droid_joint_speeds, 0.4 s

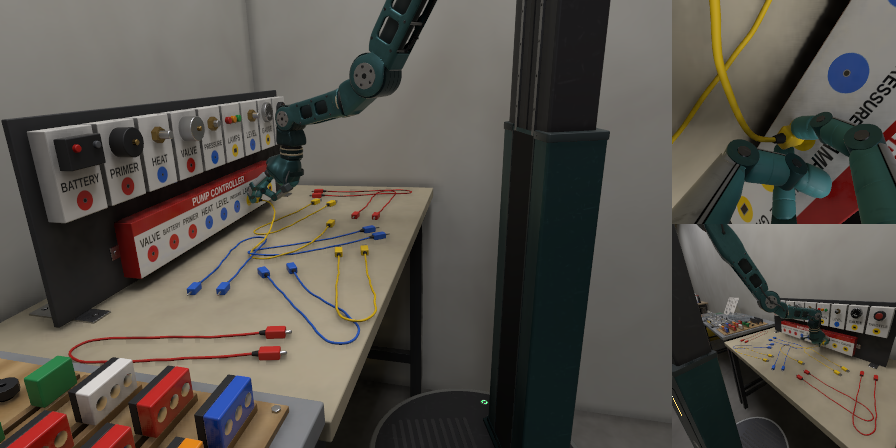R joints 36 24 53 2 -73 -20, 528 -279 61, 68 -20 -71, 68 -20 71, 23, tips 0 27 114, 14 8 150, -14 8 150. Torso joints 829. Base. Camera 300 960 372, 2 -95 -30, -100 0 -5

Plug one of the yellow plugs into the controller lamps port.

[0.00, 0.00, -0.01, 0.00, 0.00, 0.00, 0.74, 0.000, 0.000, 0.000, 0.074, 0.042, 0.024, -0.071, 0.042, 0.024, 0.000, 0.000, 0.000, 0.000]
